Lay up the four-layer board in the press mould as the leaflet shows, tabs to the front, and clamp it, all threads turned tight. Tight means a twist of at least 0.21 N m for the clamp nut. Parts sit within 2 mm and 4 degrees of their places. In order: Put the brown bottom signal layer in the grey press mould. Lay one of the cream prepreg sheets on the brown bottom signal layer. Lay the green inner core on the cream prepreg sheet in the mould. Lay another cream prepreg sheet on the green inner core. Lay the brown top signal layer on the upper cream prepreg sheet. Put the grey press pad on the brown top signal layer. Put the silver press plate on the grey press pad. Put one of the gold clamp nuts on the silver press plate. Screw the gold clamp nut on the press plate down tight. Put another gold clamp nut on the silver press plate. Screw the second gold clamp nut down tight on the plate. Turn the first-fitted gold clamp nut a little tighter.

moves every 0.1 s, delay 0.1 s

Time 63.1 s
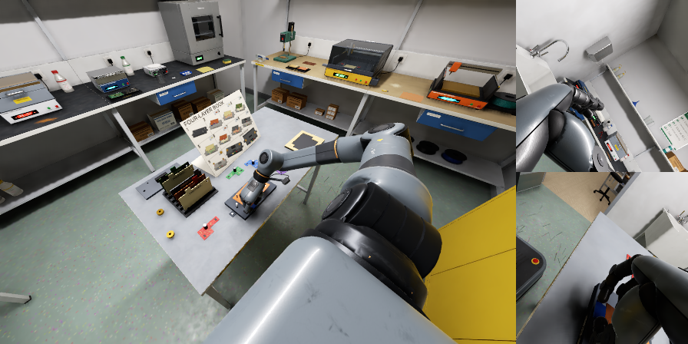C547 R494656341496600502429498430008t517528608i525561609m506544569r487541562e578565327 L364552179480485597598500520096t517513622i529394623m506393625r482393621e467615152 E456547

hold
hold
hold
L501500499
hold
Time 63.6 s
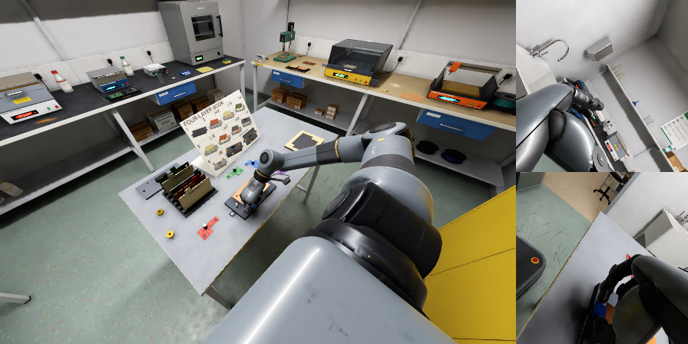C547 R494656341495600503429498430008t517528608i525561609m506544569r487541562e578565327 L364552179480485597598500520096t517513622i529394623m506393625r482393621e467615152 E456547

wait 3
L500500500
R500499499500501501500
hold
Rt502503498i500493496
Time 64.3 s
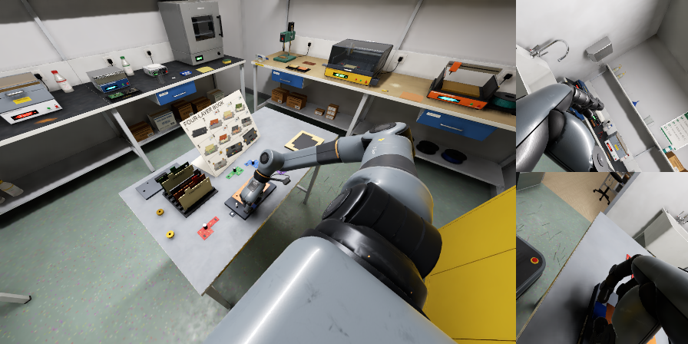C547 R494656341495600502428498431008t517528608i525561609m506544569r487541562e578564326 L364552179480485597598500520096t517513622i529394623m506393625r482393621e467615152 E456547

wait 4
Rt502504498m500500499r500500499
hold
Rt502506497i499491495r500501499
hold
hold
Rt502508497i499490495m500500498r500500498
hold
Rt502509496i499489494m500500498r500500498
hold
Rt503511496i499488493m500500498r500501499
hold
R500500500500501500500t503512495i499487492r500501498
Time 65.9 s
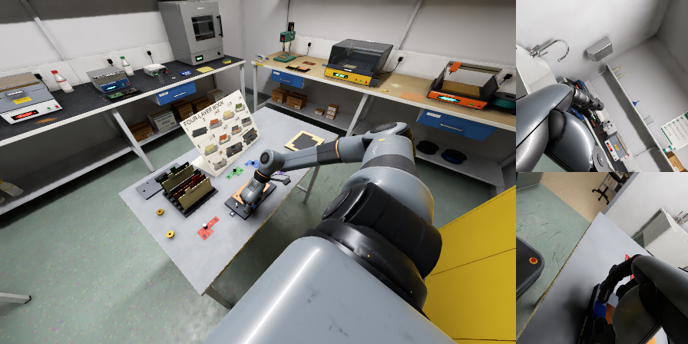C547 R494656341495600502428498431008t517528608i525561609m506544565r487542558e578565326 L364552179480485597598500520096t517513622i529394623m506393625r482393621e467615152 E456547

hold
hold
R500500500500500501500
Rm500501499
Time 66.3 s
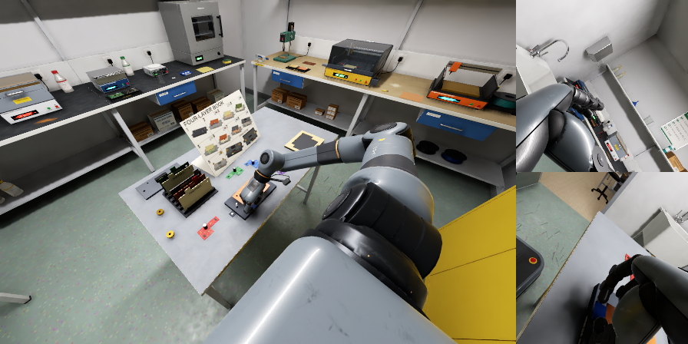C547 R494656341495600502428498431008t517528608i525561609m506544565r486543557e578565326 L364552179480485597598500520096t517513622i529394623m506393625r482393621e467615152 E456547

hold
hold
hold
R500500500t502508496i499490494
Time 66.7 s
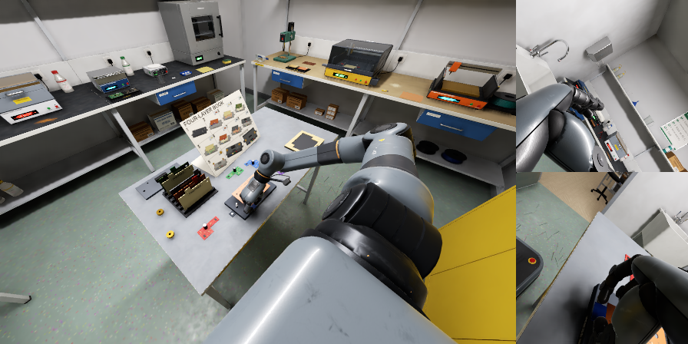C547 R494656341494600502428497431008t517528608i525560609m506545564r486543557e578565326 L364552179480485597598500520096t517513622i529394623m506393625r482393621e467615152 E456547

Rt502505498i499492496m500499501r500500501
Rt502502499i500495497m500499503r500499503
hold
Rm500499504r500499504
R500500500500501500500
hold
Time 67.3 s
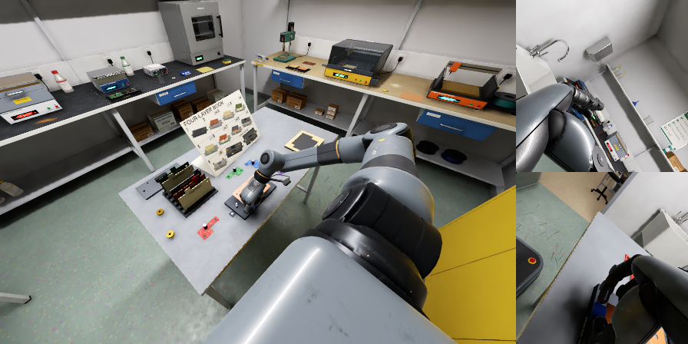C547 R494656341494600502427497431008t518528608i525560609m506544568r487542560e579565326 L364552179480485597598500520096t517513622i529394623m506393625r482393621e467615152 E456547

hold
Rm500500502r500499501
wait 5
R500499499
R500499499500501501500
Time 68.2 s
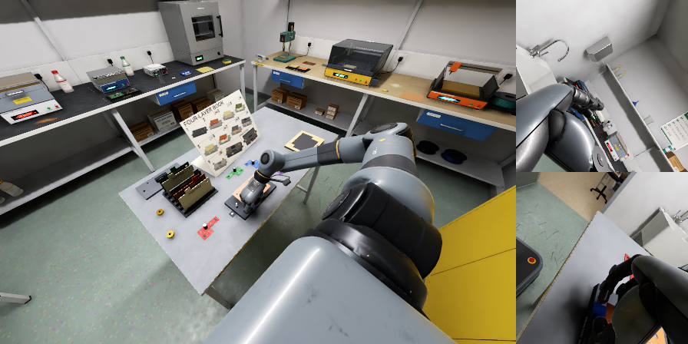C547 R494656341494600502427497432008t518528608i525560609m506543570r487541562e579564326 L364552179480485597598500520096t517513622i529394623m506393625r482393621e467615152 E456547

R500500500
hold
hold
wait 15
R500500500499500501500
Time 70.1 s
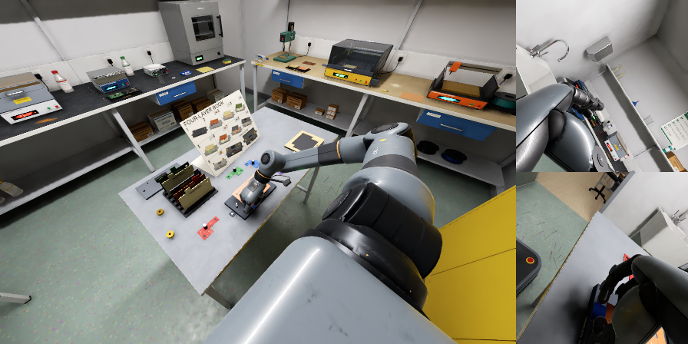C547 R494656341493600503427497432008t518528608i525560609m506543570r487541562e579564326 L364552179480485597598500520096t517513622i529394623m506393625r482393621e467615152 E456547

hold
hold
hold
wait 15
R501500500499500501500
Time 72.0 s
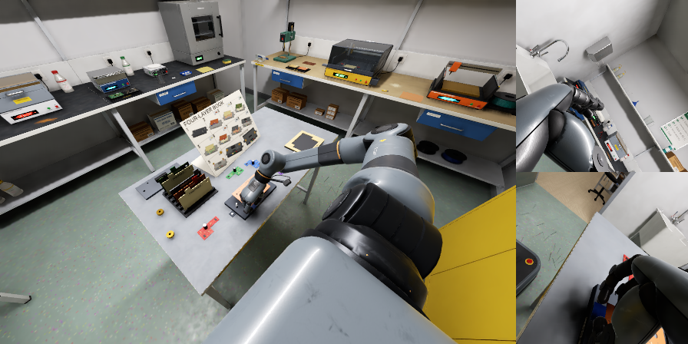C547 R494656341493600502427496432008t518528608i525560609m506543570r487541562e579565326 L364552179480485597598500520096t517513622i529394623m506393625r482393621e467615152 E456547

hold
R500500500
hold
hold
hold
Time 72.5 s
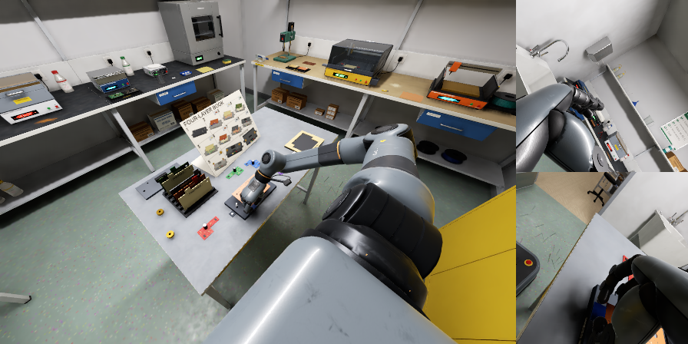C547 R494656341492600501427495432008t518528608i525560609m506543570r487541562e579565326 L364552179480485597598500520096t517513622i529394623m506393625r482393621e467615152 E456547

hold
hold
hold
hold
hold
hold
Rt500503498
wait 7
R500500500499500501500
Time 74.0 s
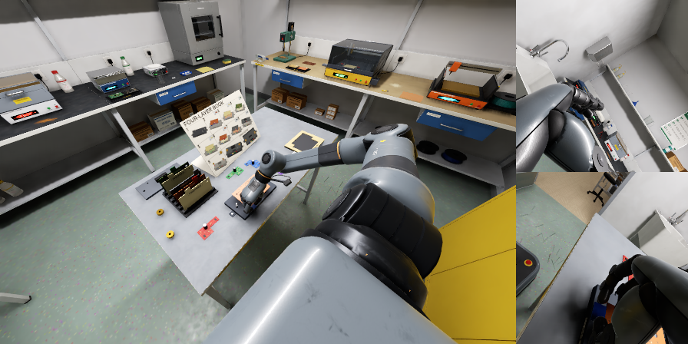C547 R494656341492600501427494432008t518528608i525560609m506543570r487541562e579565326 L364552179480485597598500520096t517513622i529394623m506393625r482393621e467615152 E456547

hold
R500500500500500500500
hold
hold
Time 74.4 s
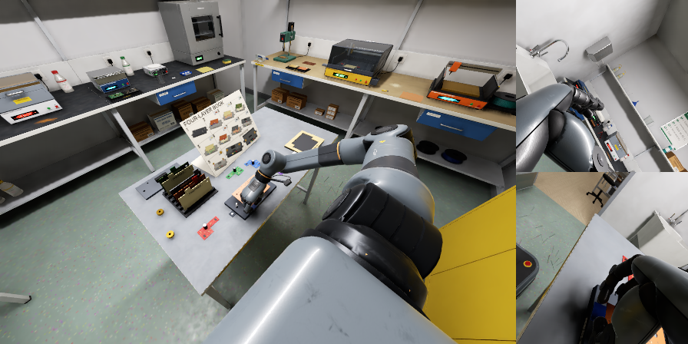C547 R494656341491600500427494432008t517528608i525560609m506543570r487541562e579565326 L364552179480485597598500520096t517513622i529394623m506393625r482393621e467615152 E456547

hold
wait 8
R500500500499500501500
hold
R500500500500500500500
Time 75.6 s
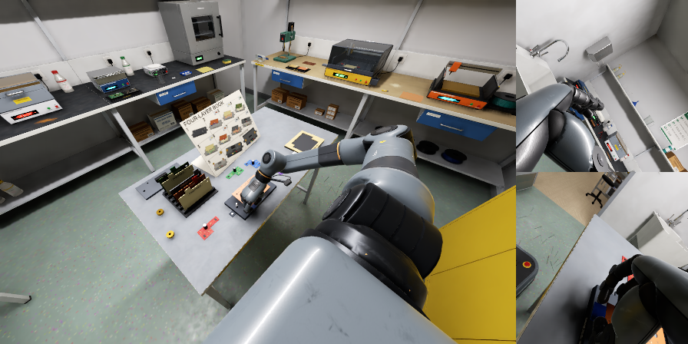C547 R494656341490600499427492432008t517528608i525560609m506543570r487541562e579566326 L364552179480485597598500520096t517513622i529394623m506393625r482393621e467615152 E456547

hold
hold
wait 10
R501499500499500501500
hold
